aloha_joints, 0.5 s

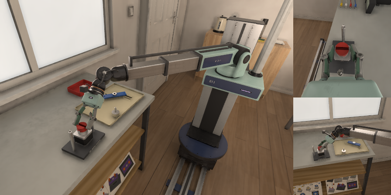R joints 37 88 185 180 -133 55 -64, 894 -459 103, 80 14 -58, 18 -98 1, 48. Torso joints 555. Camera 1248 -20 604, -75 -35 -56, -47 88 7
[0.639, 1.535, 0.185, 0.180, -2.326, 0.953, -1.117, 0.50, 0.555]

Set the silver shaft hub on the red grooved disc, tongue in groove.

[0.653, 1.559, 0.178, 0.173, -2.332, 0.979, -1.107, 0.56, 0.555]
